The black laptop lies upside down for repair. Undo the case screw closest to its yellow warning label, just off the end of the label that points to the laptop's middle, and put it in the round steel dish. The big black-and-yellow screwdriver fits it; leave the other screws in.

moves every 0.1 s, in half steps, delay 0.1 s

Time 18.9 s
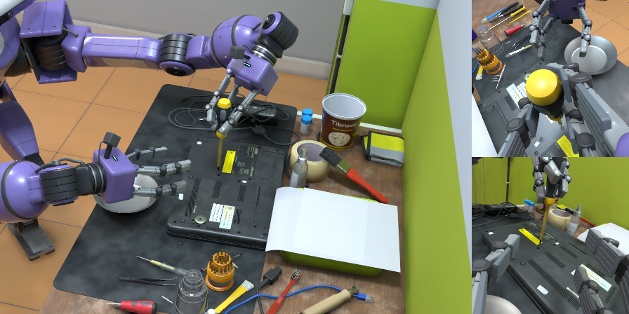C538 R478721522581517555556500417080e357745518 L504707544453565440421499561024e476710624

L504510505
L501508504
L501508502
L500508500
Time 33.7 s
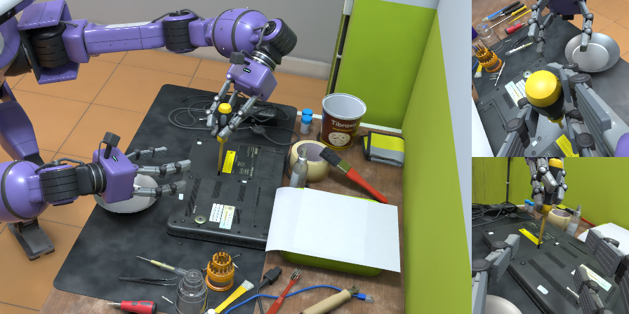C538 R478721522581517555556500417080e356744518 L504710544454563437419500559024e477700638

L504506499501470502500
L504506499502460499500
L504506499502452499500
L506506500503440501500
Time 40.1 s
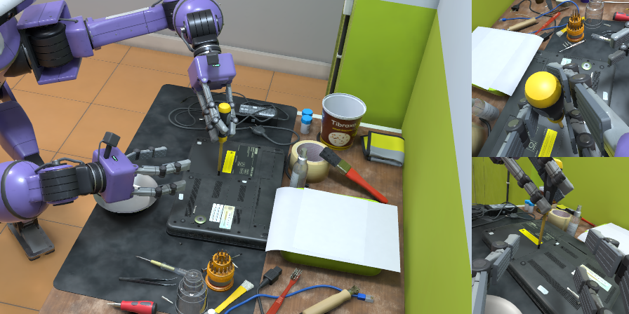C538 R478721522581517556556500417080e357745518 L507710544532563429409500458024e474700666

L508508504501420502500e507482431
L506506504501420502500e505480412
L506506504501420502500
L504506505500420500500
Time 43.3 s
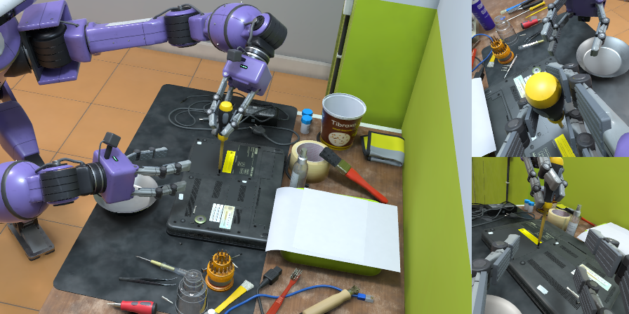C538 R478721522582517555556500417080e356745518 L505709544460563434414499551024e477701646

L496500499500520500500
L497504499
L499506498
L500508500
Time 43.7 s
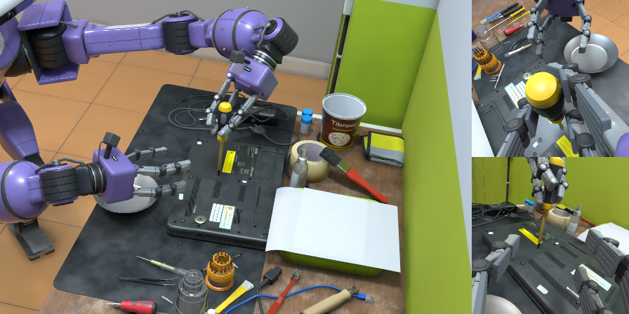C538 R478721522582517555556500417080e356745518 L504709544452563439421500562024e476700635

L500508500500502500500
Le496494501
hold
hold
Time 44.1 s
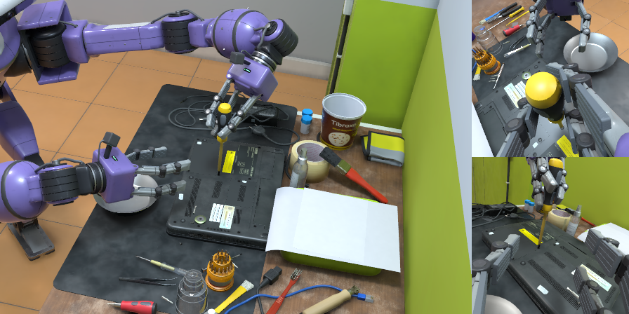C538 R478721522582517555556500417080e357745518 L504710544451563439422500562024e476700635

hold
L502506499500494500500
L503506501501488502500
L504506501501480502500
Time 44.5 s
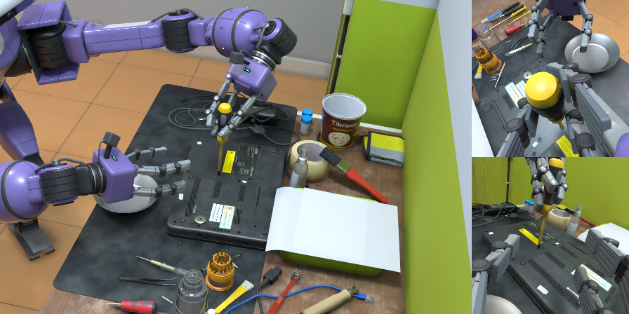C538 R478721522581517555556500417080e357745518 L504710544453563438420500560024e476700637

L504506499502472499500
L504506499502460499500
L506506500500450500500
L506506500501440502500
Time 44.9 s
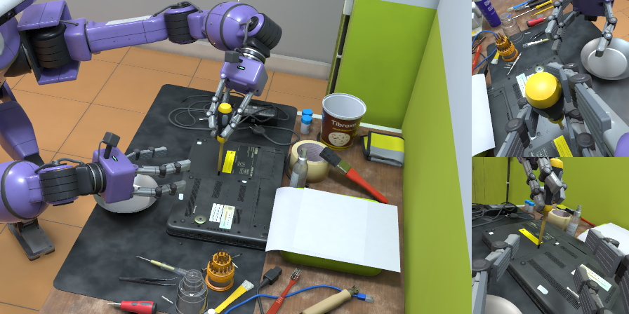C538 R478721522581517555556500417080e357745518 L505710544475562426405500532024e476701655

L506508500503432501500
L506508500503428501500
L507508502503426501500
L507508502503424501500
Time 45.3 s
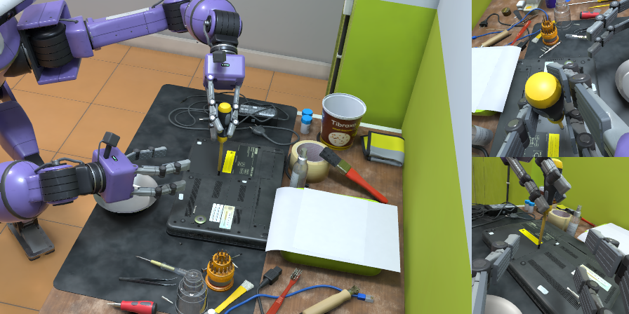C538 R478721522581517556556500417080e357745518 L506710544517562424402500479024e474700667

L505508503503424501500
L505508503503424501500
L508508504501420502500e507482431
L508506504501418502500
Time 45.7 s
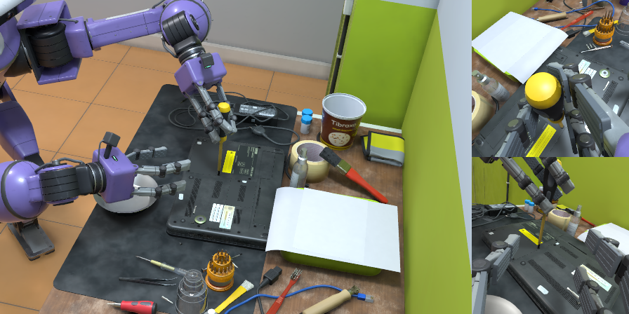C538 R478721522581517555556500417080e357745518 L507710545552563442425500434024e475699662

L506506504500420500500
L504506505500422500500
L504506505500424500500
L502506506500432500500e482484397
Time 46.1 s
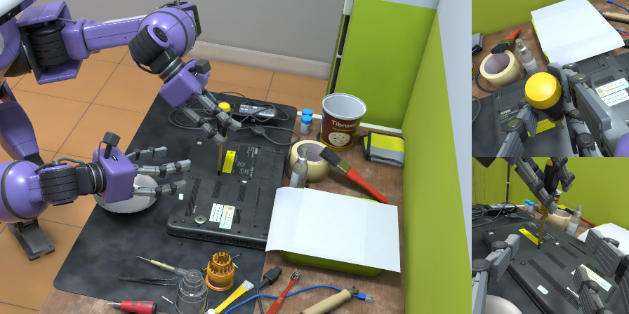C538 R478721522581517555556500417080e357745518 L508710546576563486483499402024e474695634

L501506504500442500500
L499506504500452500500
L499506503502462499500e478480450
L501506502502474499500e479472469
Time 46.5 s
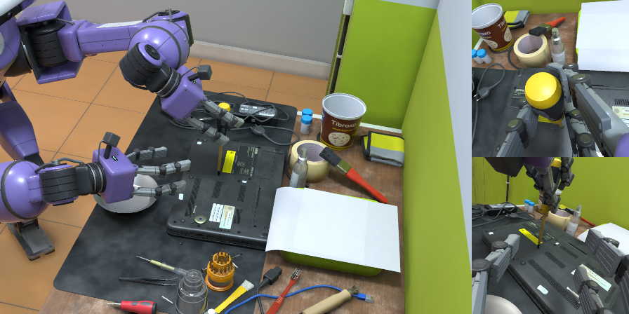C538 R478721522582517555556500417080e356745518 L508710547576563515520499402024e470691619

L501506502500484500500e487480485
L501500502
L502494499
L502492499500504500500
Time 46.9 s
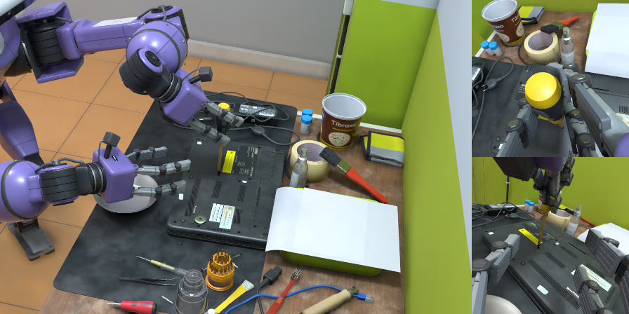C538 R478721522582517555556500417080e356744518 L508709547575563520527499404024e468688617

L500494500500514500500
L500498500500530500500
L501500496500546500500e518498570
L500500494500566500500
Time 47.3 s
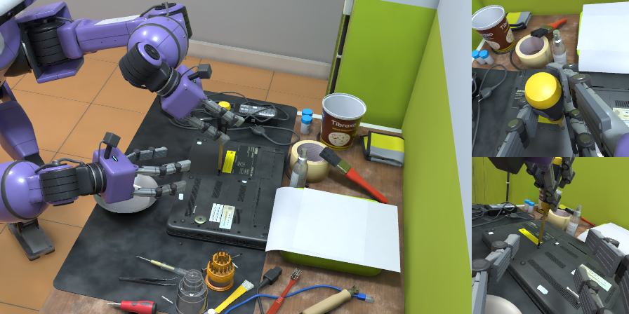C538 R478721522581517555556500417080e357744518 L508709547578563507510500400024e469688622

L500502494499582503500e532540620
L500500494499596503500
L498500494501604502500
L494498496498598501500
